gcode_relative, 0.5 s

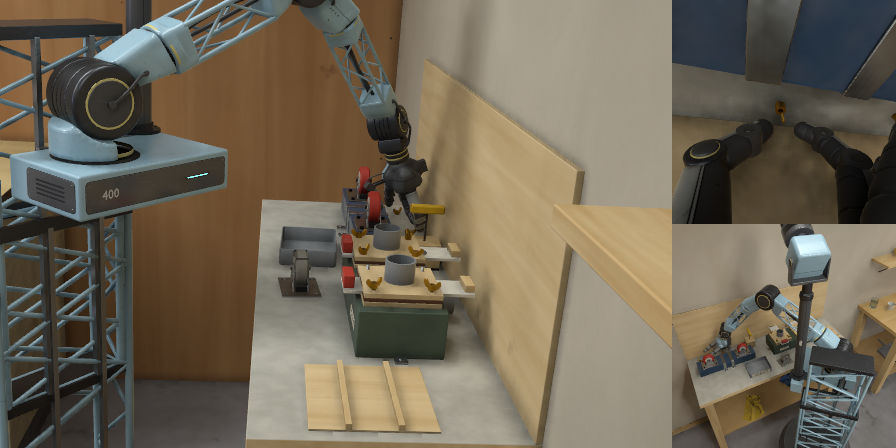R 246 850 40, 17 35 -92, -79 61 9, 24, tips 0 -25 176, 30 125 157, 0 22 178, -30 123 159. Camera 1332 -962 672, -57 77 -30, 79 61 6

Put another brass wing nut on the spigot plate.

G91 G1 X0.6 Y0.2 Z-12.6 A0.0 B0.0 C0.0 S23.9
